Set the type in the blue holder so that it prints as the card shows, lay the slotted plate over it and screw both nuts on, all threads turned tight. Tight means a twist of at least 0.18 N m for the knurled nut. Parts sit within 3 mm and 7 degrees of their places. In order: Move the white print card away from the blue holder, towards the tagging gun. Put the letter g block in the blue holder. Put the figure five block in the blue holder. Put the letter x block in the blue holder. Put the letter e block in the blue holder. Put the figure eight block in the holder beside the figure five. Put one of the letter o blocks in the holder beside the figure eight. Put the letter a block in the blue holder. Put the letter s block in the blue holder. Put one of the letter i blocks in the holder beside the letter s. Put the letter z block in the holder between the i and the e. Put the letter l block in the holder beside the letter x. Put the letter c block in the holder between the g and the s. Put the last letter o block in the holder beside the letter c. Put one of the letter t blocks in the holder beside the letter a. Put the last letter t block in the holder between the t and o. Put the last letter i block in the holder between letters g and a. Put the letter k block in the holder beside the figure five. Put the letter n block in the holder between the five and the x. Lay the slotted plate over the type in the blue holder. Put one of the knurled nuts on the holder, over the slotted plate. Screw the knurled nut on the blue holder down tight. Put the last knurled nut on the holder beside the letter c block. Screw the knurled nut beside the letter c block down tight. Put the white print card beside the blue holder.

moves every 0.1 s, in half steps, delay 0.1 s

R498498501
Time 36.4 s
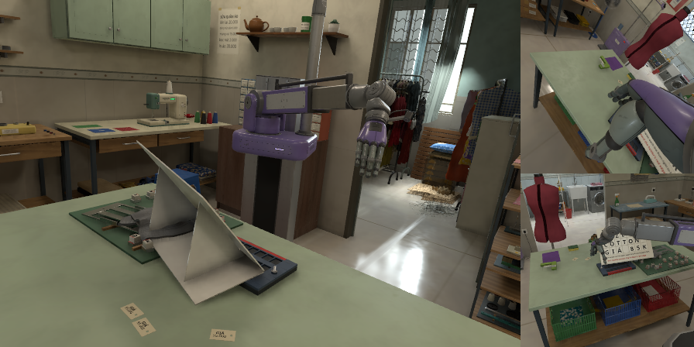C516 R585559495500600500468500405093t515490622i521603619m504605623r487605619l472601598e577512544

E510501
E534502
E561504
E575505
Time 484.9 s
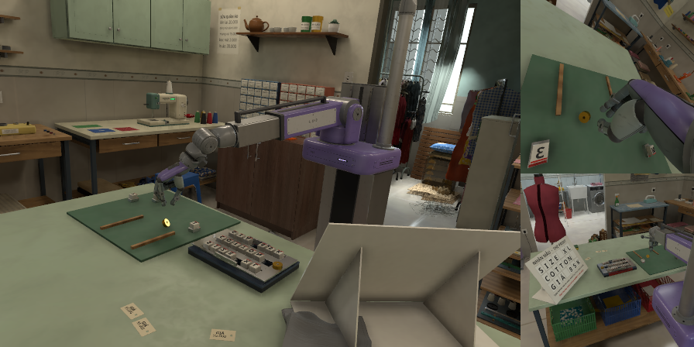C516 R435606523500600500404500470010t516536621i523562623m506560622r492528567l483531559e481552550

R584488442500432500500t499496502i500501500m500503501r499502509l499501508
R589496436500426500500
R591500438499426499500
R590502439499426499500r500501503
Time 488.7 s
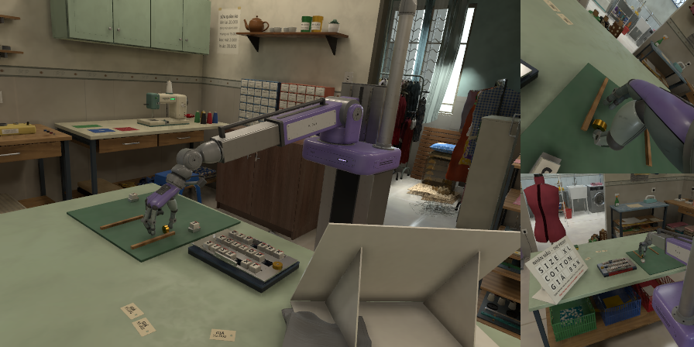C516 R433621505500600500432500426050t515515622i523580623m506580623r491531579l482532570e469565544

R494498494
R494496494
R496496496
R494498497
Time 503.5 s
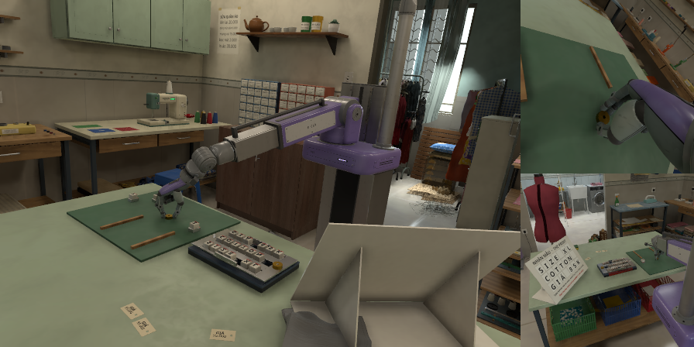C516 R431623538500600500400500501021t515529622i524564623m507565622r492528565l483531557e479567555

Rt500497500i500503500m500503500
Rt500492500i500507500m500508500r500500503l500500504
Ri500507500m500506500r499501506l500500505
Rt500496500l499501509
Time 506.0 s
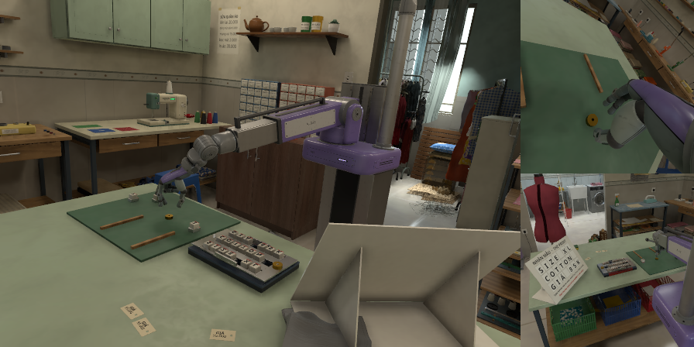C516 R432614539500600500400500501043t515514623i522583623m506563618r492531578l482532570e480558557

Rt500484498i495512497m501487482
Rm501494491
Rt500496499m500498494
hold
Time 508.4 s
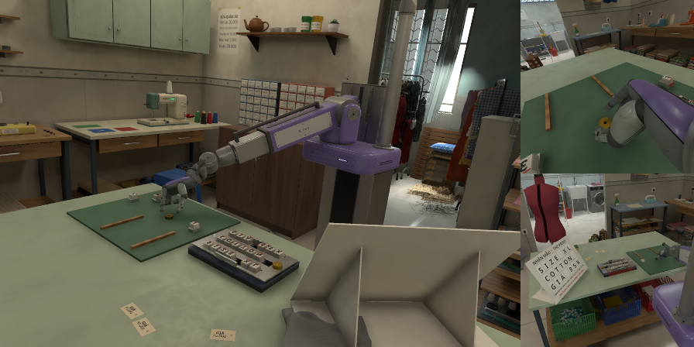C516 R431619539502571430400500498016t515522622i516569623m507536586r492531577l482532570e480577586

R501522501r500501501
R500516500t499501500i499500500
R500508500t500505500i500495500
Rt499508500i500491499
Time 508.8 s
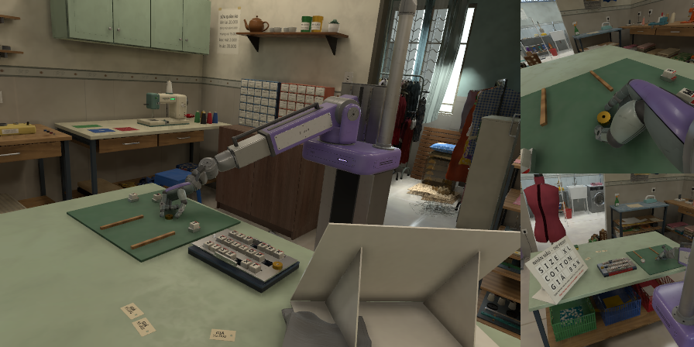C516 R432624539502571430400500498018t516522622i515573623m506536587r491531578l482532570e480581586

Rt499511500i500494500
Rt498506500i500496500
Rt498507499
Rt498507499i501497500
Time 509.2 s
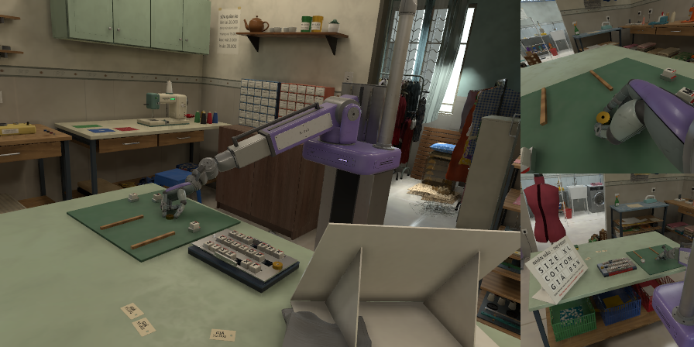C516 R432624539502571430400500497010t517526623i515565623m506536587r491532578l482532570e480581586

Rt498508498i501496500m500499499r500499498
Rt498510497i501495499m501498496r500499496l501500497
R499498499t498511497i500494499l501499496
R499492499m500498496r500499496
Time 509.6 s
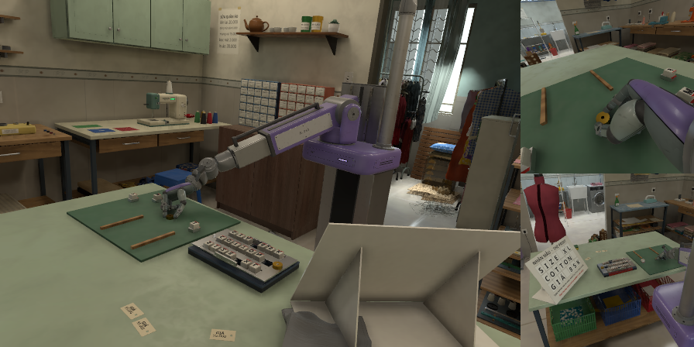C516 R432624539502571430400500497006t518528623i516563622m506535584r492531576l482532568e480581586

R500484500t499508498m500498496r500499496l501499496
R501478501t501505499i501495499m500499496r500499496
R501478499511500500500r500499496l501500498
R501480496525500500500m500500498r500500497
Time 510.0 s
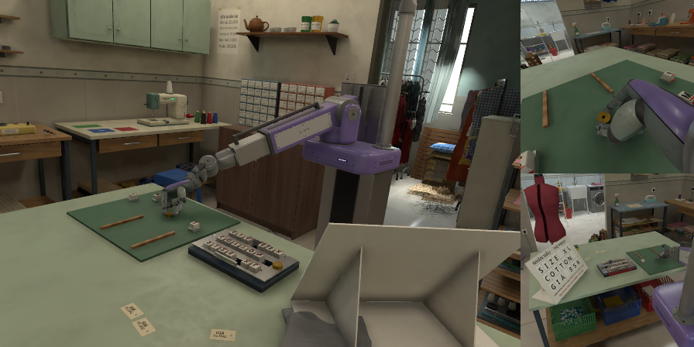C516 R432621539502572430400500498005t516529622i515565623m507533580r492530572l483531564e480579586

R501486496540500502500i501494499
R500490494548500502500
R500494492554500502500
R500496492555500501500
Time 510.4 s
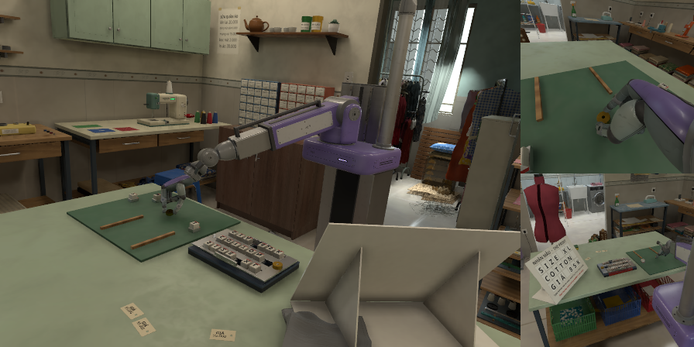C516 R432620538501589454400500497005t516529623i516564623m507533578r492530571l483531563e480570578

R500496492557500502500
R500498492557500502500t501507498i500493499
R500498492557500502500m500500499r500500498l501500500
R501500493555500500500m500500498r500500497
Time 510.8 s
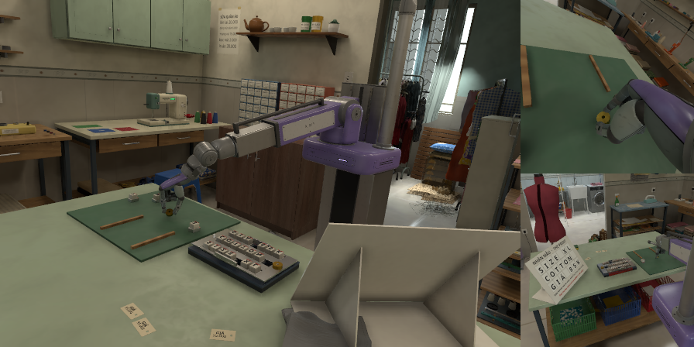C516 R431620538500600491400500498005t516529622i515564623m507533578r492530571l483531563e480564562

R503500491555500500500i501494499l501500499
R501500490555500500500t501508498m500500498
R501502490555500500500
R503502491555500500500
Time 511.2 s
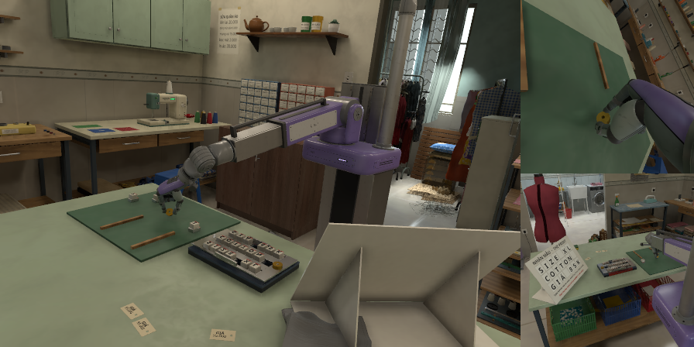C516 R431620537499595530400500498005t517529623i516564622m507533576r492530569l483530561e479564545

R503504491555500500500
R501504493552500501500
R503504494542500499500
R503504497531500499500
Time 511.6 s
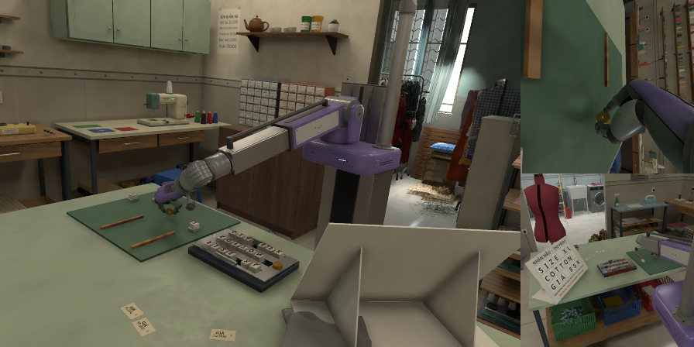C516 R431620537498578563400500498005t517529623i516564622m507533576r492530569l483530561e478571528

R501508499517500500500t500507498i500495499
R500512503t500506498i500496499m500500501l500501501
R500510503m500500502r499500500l500501502
R500508503i500494499
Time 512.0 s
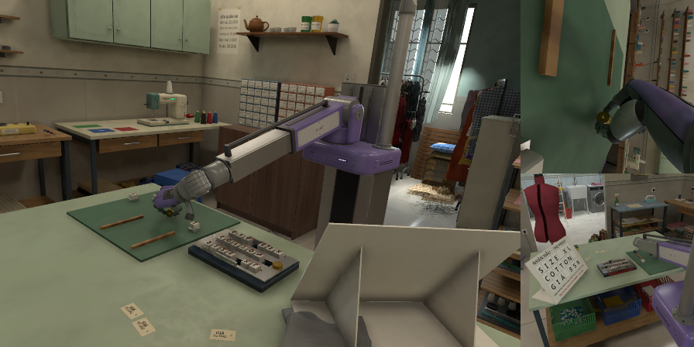C516 R432622537499571571400500498005t517529622i515565623m507533576r492530569l483531561e477576522

R501506501t500505499i501494499
R501504501
R501502501
Rt500504499i500496499
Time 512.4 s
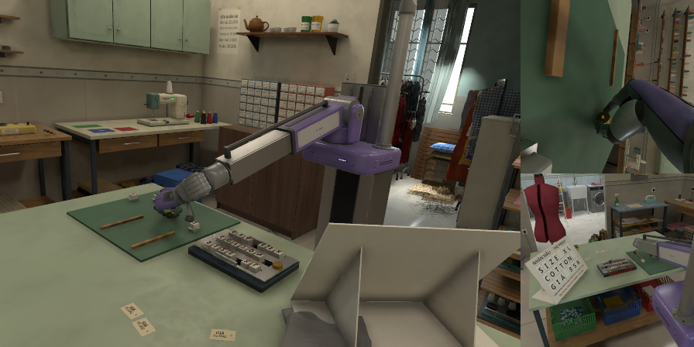C516 R432623537499571571400500498005t517529622i516564622m507533577r491530570l482531562e477577522

Rt500502500i500499500r500500499
Rt501500500i500501500r500500499l500500499
Rt501499500r500500499l500500499
Ri500501500r499500500l500500501
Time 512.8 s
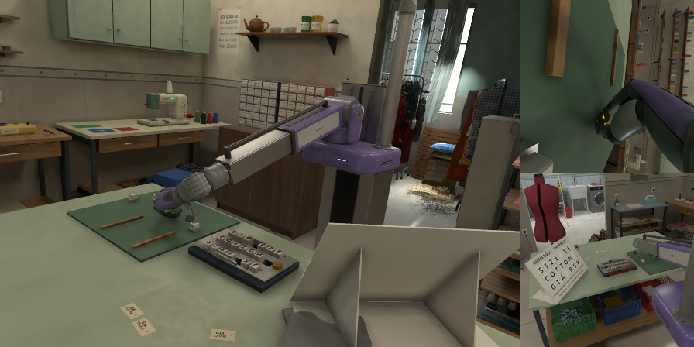C516 R432623537499571570400500498006t517528623i515565623m507533577r492530570l482531562e477578522

Rt500499500i500501500r500500501l500500501
Rt500497499i500503500
Rt499494499i499507500m500501503r500500502l500500502
Rt499492500i500509500r500501503l501500505
Rt499495500i500506500m500501503l500501505
Rt499497500m500501503r500501503l500501505
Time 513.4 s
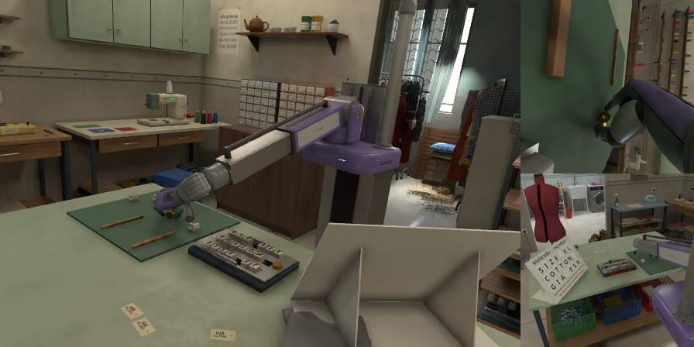C516 R432623537499571570400500498016t516522622i515572623m507534580r491530572l482531564e477578522

Rm500501503r500501503l500501504
Rt499500500m500501503l500501504
Rm500501503r500500502l500501502
hold
Rm500501502l501500501
R500494503
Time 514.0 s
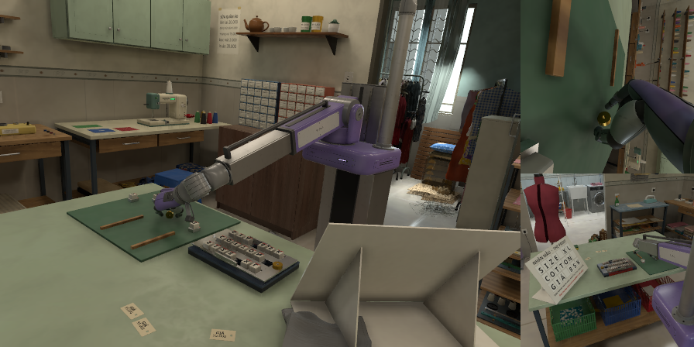C516 R432623537499571570400500498020t515520622i515575623m507536585r491531578l481532570e477578522

R500488503m499500501
R500480503
R501470501m500500501
R501464501
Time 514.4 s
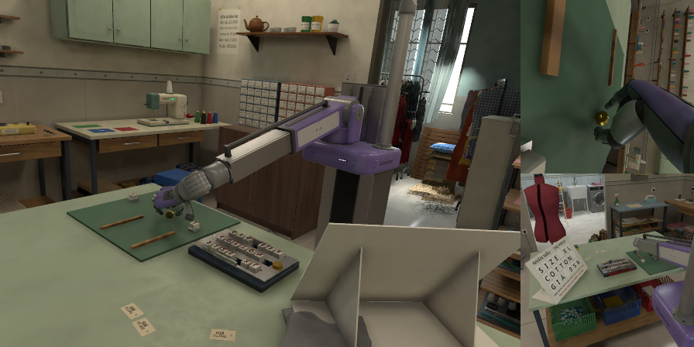C516 R432621537499571570400500498020t515520622i515575623m506536586r491531578l482532571e477576522

R501464501
R500472503
R500484503
hold
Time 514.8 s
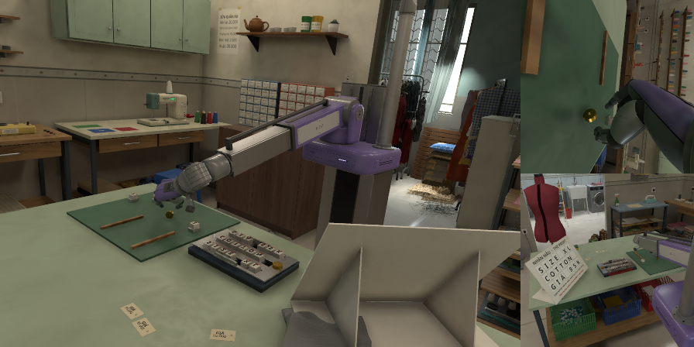C516 R432615537499571570400500498020t515520622i515575623m507536587r491531578l482532571e477570522

hold
hold
R501480501497490500500t500497500i500503500
R503464503490478499500t500495500i500505500
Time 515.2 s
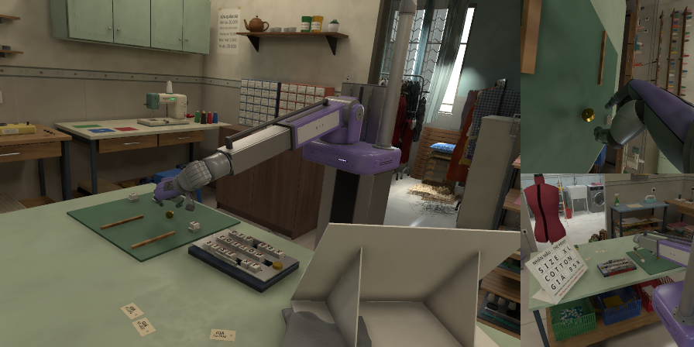C516 R432614537498571570400500497021t515520622i515575623m507536587r491531578l482532571e477570522

R504460504480462498500
R506468506474450495500
R504480507470440491500
R504490507467432485500
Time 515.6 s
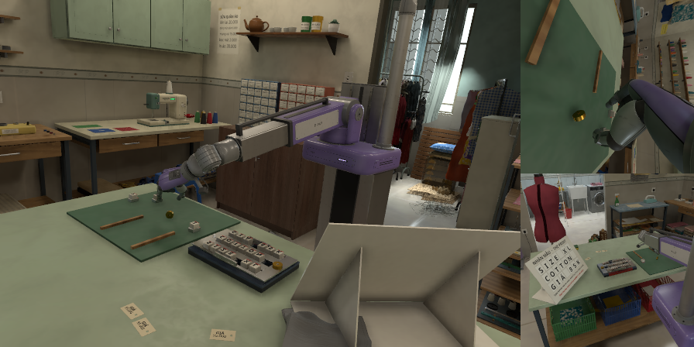C516 R432607536482580557405501468027t515516622i515579623m507536587r491531578l482532571e484561534

R503496508469430481500
R502496507470430479500
R499496507471430475500
R496496507474430472500
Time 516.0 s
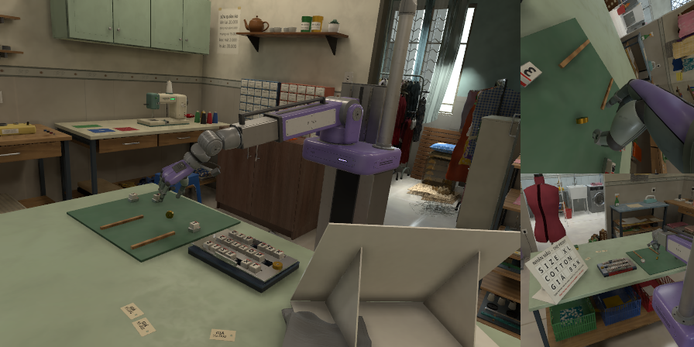C516 R432607536473592528432502427028t515515622i515579623m507536587r491531578l482532571e483555557

R494496506478428468500
R494500503481428468500
R494508500485434469500
R494518500491444472500
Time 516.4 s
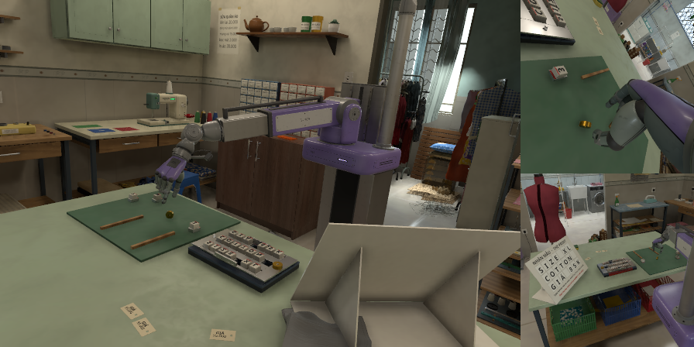C516 R432607536486599505475501403028t515515622i515579623m507536587r491531578l482532571e467553572

R496526501497460477500
R499530501498474484500
R501522501498486490500
hold
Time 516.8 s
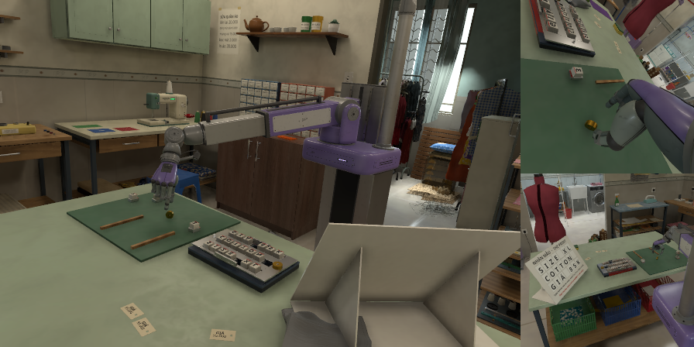C516 R431613536499600500501500400028t515515622i515579623m507536587r491531578l482532571e452558574

hold
hold
R500514500
R500528500
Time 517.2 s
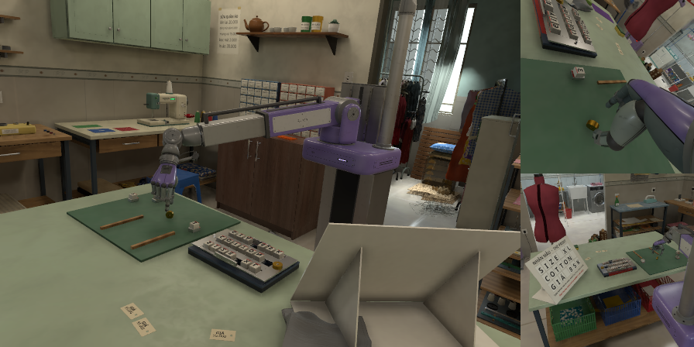C516 R432614536500600500502500400028t515515622i515579623m507536587r491531578l482532571e450559574

R501532501
R501526501
R501516501
R500508500
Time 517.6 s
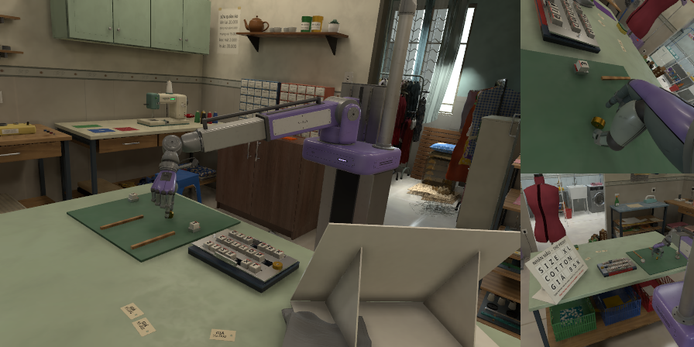C516 R431620536500600500502500400028t515515622i515579623m507536587r491531578l482532571e450564573

R500502497
R501500493
R503498489
R503498489
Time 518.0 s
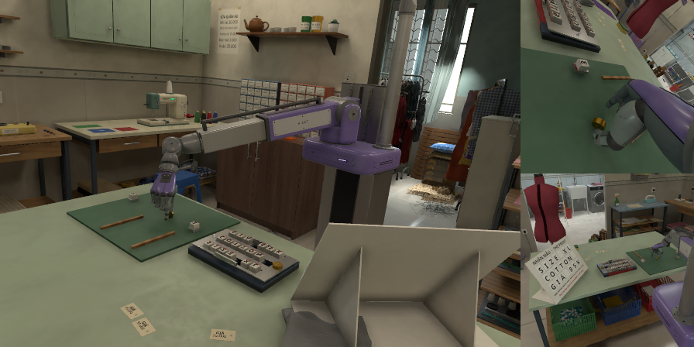C516 R431621535500600500502500400028t515515622i515579623m507536587r491531578l482532571e449565573

R501498490
R500498492
R501498493
R501498493
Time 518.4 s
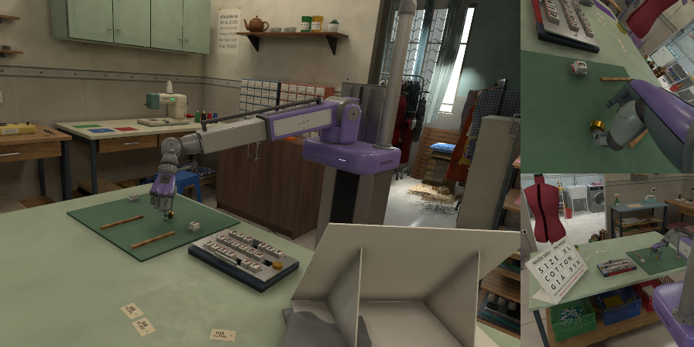C516 R431621533500600500502500400028t515515622i515579623m507536587r491531578l482532571e449565570

R501498493
R501496496
R501488499
R500478503t500503500i500499500
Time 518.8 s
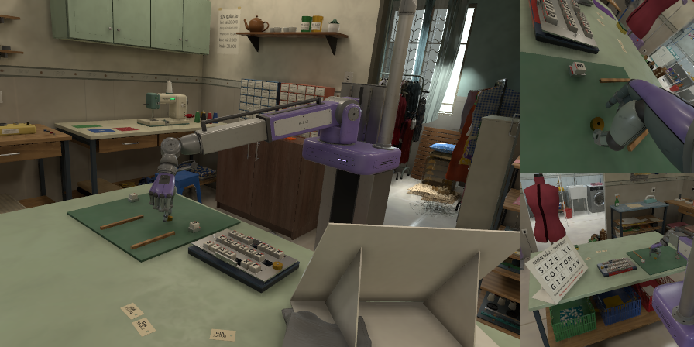C516 R432621531500600500502500400028t515515622i515579623m507536587r491531578l482532571e449565569

R495464517t500506500i500496500
R489458531
R492470526t500503500i500496500
Ri500496500
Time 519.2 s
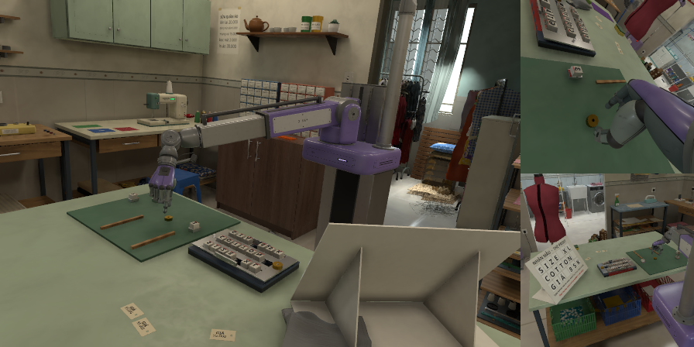C516 R430614535500600500502500400021t515520622i515576623m507536587r491531578l482532571e449560572

R500498503t500501500
Rt500503499i500495499m500499499r500500498l500500499
Rt499500500i499500500m499500500r500500499l500501500
Rt500501500
Ri500502500l501500501
hold
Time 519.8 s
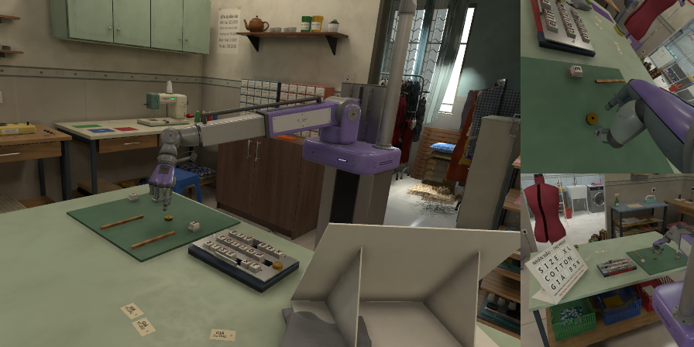C516 R430614535500600500502500400017t515522622i515573623m506536587r492532578l482532570e448559573

Rm501500500
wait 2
Rt500499500i500501500
Rt500492501i501507500m499503505
Rt500481502i503517500m498524528
Rt500477501i505521498m498550535
Rt500478499i506520497m500555527
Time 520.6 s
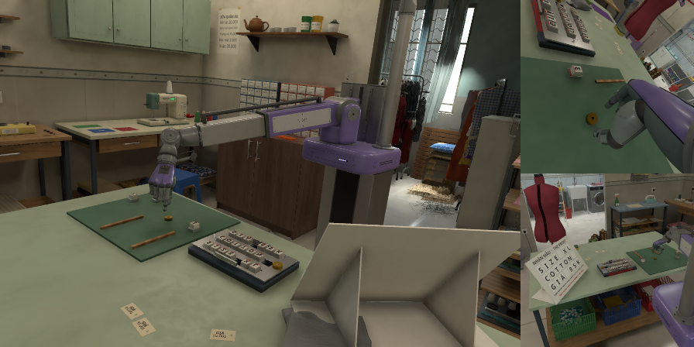C516 R430614535500600500502500400031t515515623i516580623m505542597r492531578l482532570e448559573

Ri506515497m502541510
Rt500492499
Rt500495499m501512499
hold
